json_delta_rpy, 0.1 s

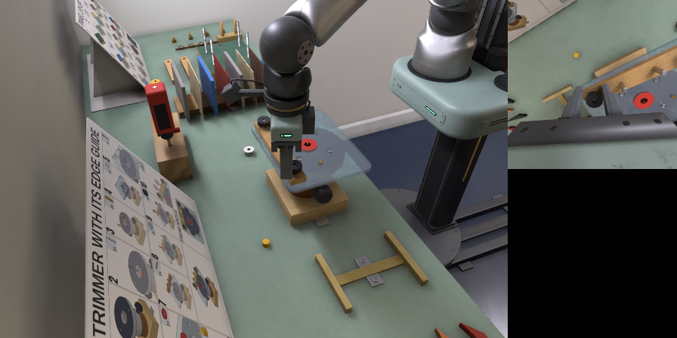R 623 303 173, 0 0 -100, -39 -92 0, 31. Base. Camera 836 805 641, -22 -72 -66, -94 33 -5

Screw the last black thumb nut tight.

{"arm": {"position": {"x": -11.2, "y": 4.3, "z": -0.2}}}
